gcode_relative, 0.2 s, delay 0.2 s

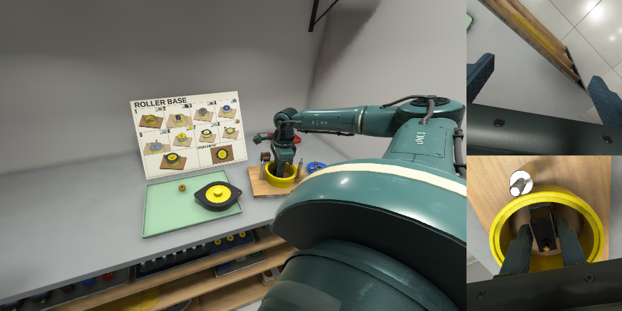R 322 -569 51, -1 0 -100, 73 -69 -1, 30. L 443 98 324, 0 0 -100, 0 100 0, 110. Base. Head -48 35. Camera 89 -65 496, 55 -61 -57, -74 -67 0

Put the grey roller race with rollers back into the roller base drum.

T1 G91 G1 X-6.4 Y-12.3 Z40.1 A-0.1 B-0.1 C-1.7 S47.2
